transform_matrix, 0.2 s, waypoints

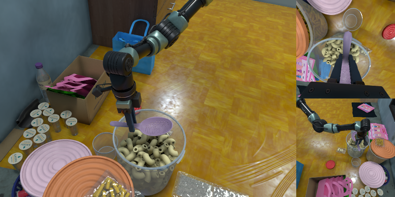R 489 239 251, -15 9 -98, -54 -84 0, 19. Camera 656 654 800, -33 -65 -69, -91 40 7
matrix: 0.826 -0.544 -0.148 0.489 -0.535 -0.839 0.094 0.239 -0.175 0.001 -0.985 0.251; gripper: 0.019

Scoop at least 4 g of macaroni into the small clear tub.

matrix: 0.827 -0.545 -0.140 0.489 -0.537 -0.838 0.091 0.239 -0.168 0.000 -0.986 0.241; gripper: 0.016
